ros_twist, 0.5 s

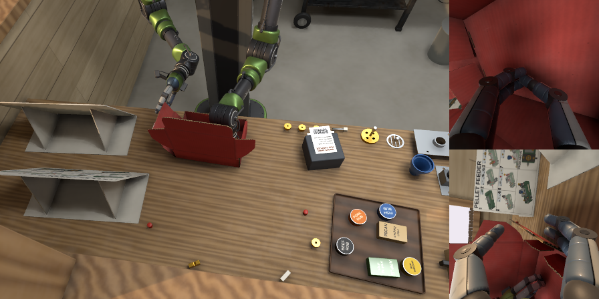R 453 -197 143, 84 -41 -35, -46 -19 -87, 66, tips 0 -42 146, 12 41 147, -12 41 146. L 540 -1 16, -13 -49 -86, 32 80 -50, 0, tips 0 0 143, 12 -5 146, -12 -5 146. Base. Camera 1144 141 1057, -50 -8 -86, -8 100 -4

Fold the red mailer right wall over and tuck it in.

right_twist: {linear: {x: 0.013, y: -0.009, z: 0.012}, angular: {x: 0.61, y: -0.16, z: 0.03}}
right_gripper: {position: 0.065}
right_thumb: {thumb_x: 0.000, thumb_y: 0.000, thumb_z: 0.000}
right_index: {index_x: 0.000, index_y: 0.000, index_z: 0.000}
right_middle: {middle_x: 0.000, middle_y: 0.000, middle_z: 0.000}
left_twist: {linear: {x: 0.000, y: 0.000, z: 0.000}, angular: {x: 0.00, y: 0.00, z: 0.00}}
left_gripper: {position: 0.000}
left_thumb: {thumb_x: 0.000, thumb_y: 0.000, thumb_z: 0.000}
left_index: {index_x: 0.000, index_y: 0.000, index_z: 0.000}
left_middle: {middle_x: 0.000, middle_y: 0.000, middle_z: 0.000}
cmd_vel: {linear: {x: 0.000, y: 0.000}, angular: {z: 0.000}}
